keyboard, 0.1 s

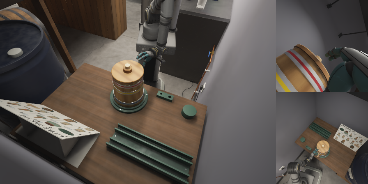R 22 566 656, -65 42 -63, -20 -90 -40, 81, tips 12 -22 96, 18 101 97, 3 101 98. Base. Camera 1557, 1 78 63, 100 -2 0

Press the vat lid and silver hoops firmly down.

> d13 r5 w5
